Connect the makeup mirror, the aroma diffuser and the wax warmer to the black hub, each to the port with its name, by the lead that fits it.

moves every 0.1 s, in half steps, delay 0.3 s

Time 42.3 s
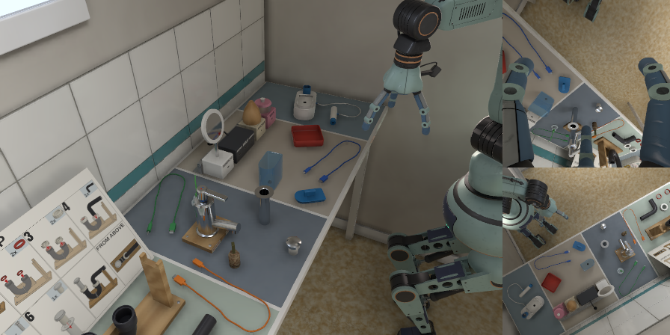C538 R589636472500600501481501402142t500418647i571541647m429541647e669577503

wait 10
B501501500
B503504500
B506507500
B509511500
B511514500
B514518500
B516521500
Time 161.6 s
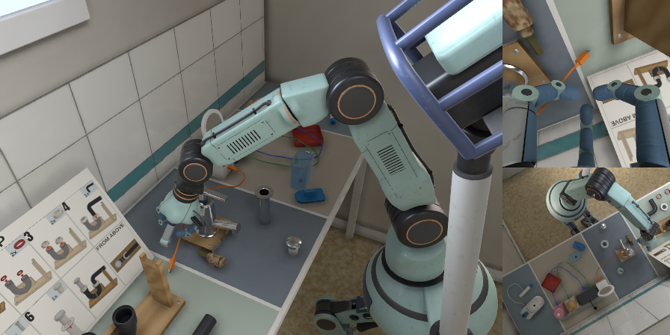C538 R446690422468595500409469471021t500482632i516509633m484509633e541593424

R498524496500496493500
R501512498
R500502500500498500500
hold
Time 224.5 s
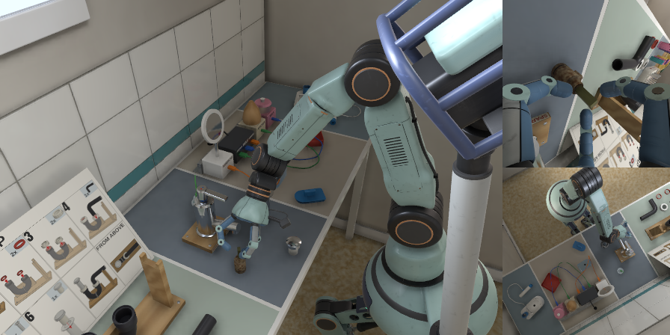C538 R488697415467574441447434447040t500472632i525514633m476514632e560584431

R508446495505498496500t500495501
R511442490509498494500t500496501
R514442485513498491500m498501501
R516440482518498487500
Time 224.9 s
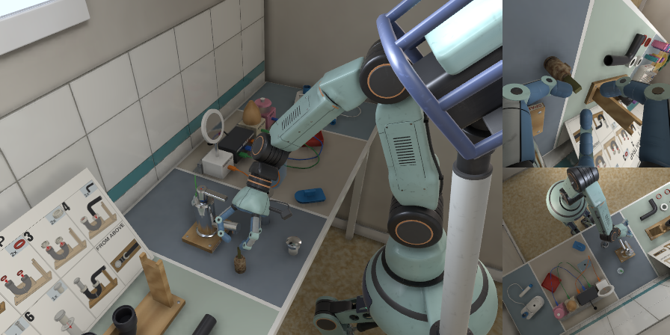C538 R489688415467575442446435446044t500470633i526515633m474515633e568580427

R518440479520498487500
R520440480522500488500
R518444483522500488500
R515452488518500490500
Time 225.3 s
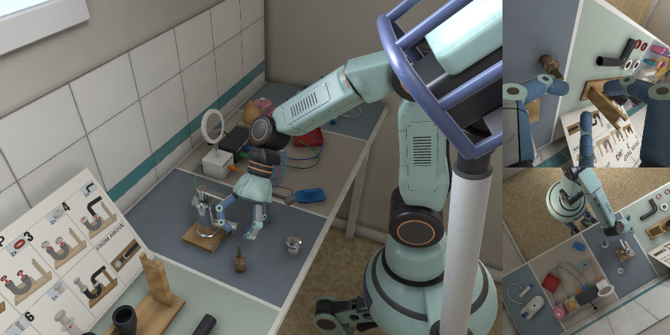C538 R492675413473583451443445439050t500467634i528516634m471516634e581577423

R509464494512502493500
R505478496508502495500
R502490497
R501496498501500498500
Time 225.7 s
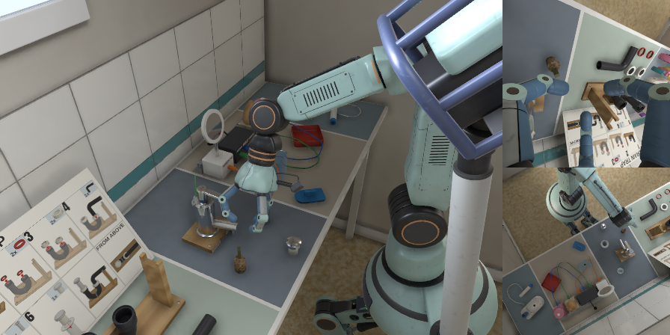C538 R496664410479591464439459432050t500467634i528516634m471517634e590577423

R500500500
hold
hold
hold
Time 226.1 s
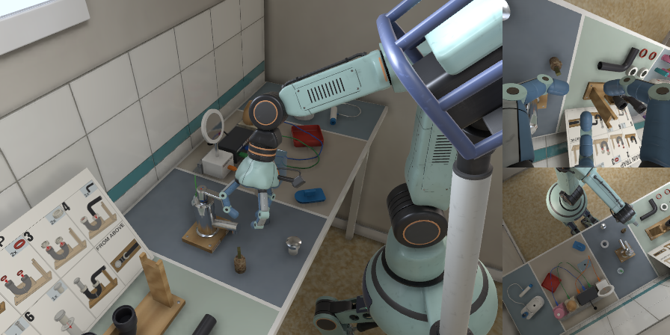C538 R497662410481592467438462431050t500467634i528516634m471517634e590577423

hold
hold
hold
hold
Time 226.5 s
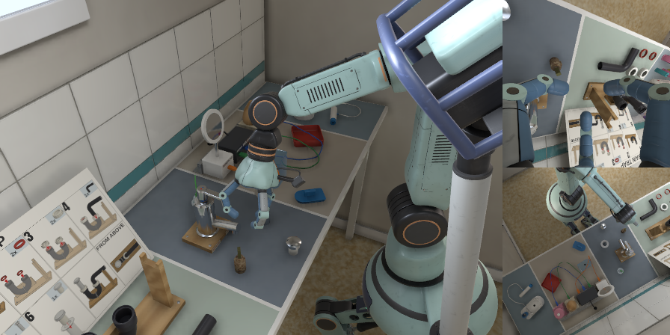C538 R496662410481592467438462431050t500467634i528516634m471516634e590577423

hold
hold
hold
hold
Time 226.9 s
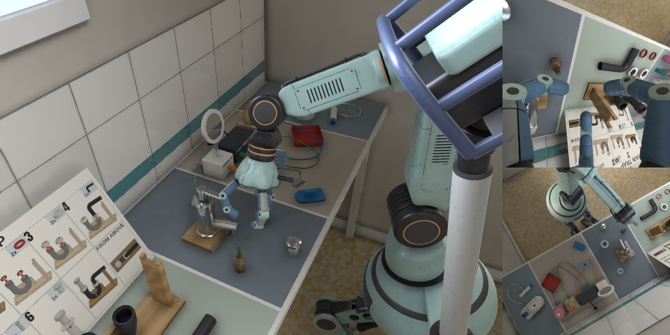C538 R496662410481592467438462431050t500467634i528516634m471516634e590577423

done
